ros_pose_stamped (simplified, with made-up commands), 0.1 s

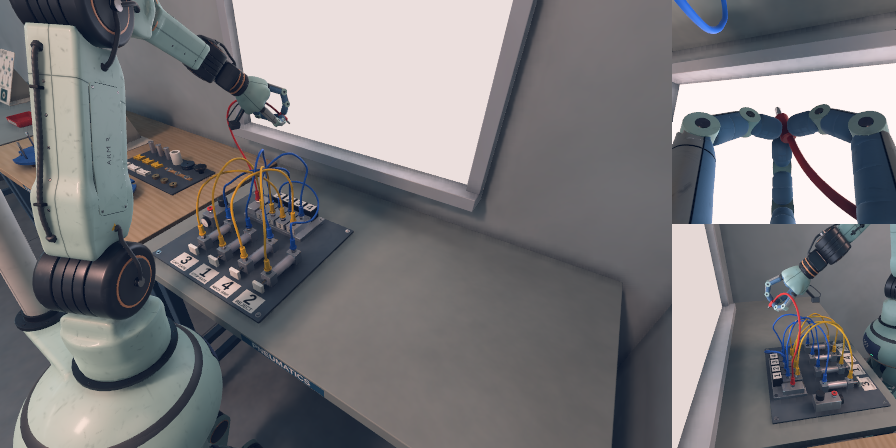R 579 146 338, 69 -21 -69, 56 76 34, 8, tips 0 -11 131, 12 5 133, -12 5 132. Base. Camera -125 -522 693, 65 46 -60, 57 -82 -1
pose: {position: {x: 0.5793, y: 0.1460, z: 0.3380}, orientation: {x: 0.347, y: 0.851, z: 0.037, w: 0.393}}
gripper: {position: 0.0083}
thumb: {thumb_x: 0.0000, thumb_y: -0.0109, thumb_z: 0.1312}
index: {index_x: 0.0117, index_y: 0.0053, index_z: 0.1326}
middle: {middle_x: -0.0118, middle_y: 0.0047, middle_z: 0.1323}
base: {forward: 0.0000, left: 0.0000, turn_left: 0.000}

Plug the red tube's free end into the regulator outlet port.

pose: {position: {x: 0.5525, y: 0.1870, z: 0.3359}, orientation: {x: 0.396, y: 0.833, z: 0.097, w: 0.374}}
gripper: {position: 0.0000}
thumb: {thumb_x: 0.0000, thumb_y: -0.0087, thumb_z: 0.1303}
index: {index_x: -0.0022, index_y: 0.0021, index_z: 0.1235}
middle: {middle_x: 0.0021, middle_y: 0.0017, middle_z: 0.1233}
